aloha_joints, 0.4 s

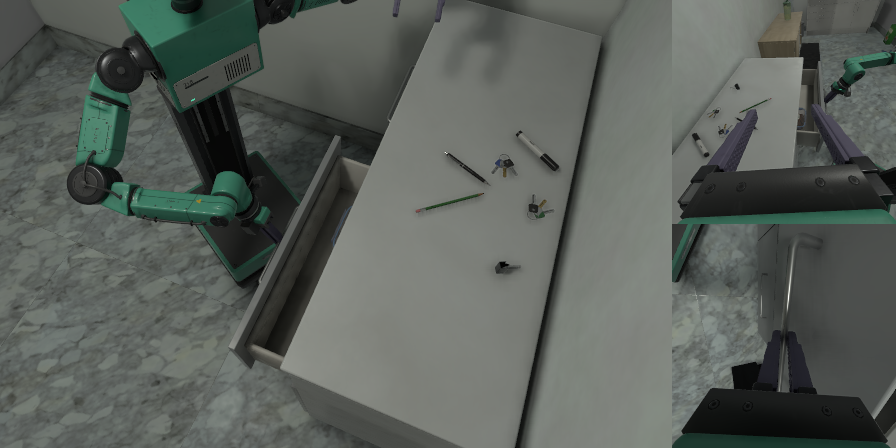R joints 42 49 -58 104 -127 63 -72, 471 -80 88, 38 25 -89, 77 45 45, 10. L joints -9 71 70 104 126 -98 155, 388 387 507, 60 -67 -43, -75 -66 -1, 80. Torso joints 757. Camera 968 -284 1208, -36 28 -89, 61 79 0
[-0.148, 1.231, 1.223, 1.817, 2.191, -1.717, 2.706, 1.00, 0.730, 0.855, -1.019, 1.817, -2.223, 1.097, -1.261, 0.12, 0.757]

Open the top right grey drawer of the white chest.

[-0.149, 1.231, 1.222, 1.815, 2.191, -1.717, 2.705, 1.00, 0.585, 1.220, -1.013, 2.158, -2.173, 1.017, -1.171, 0.00, 0.758]
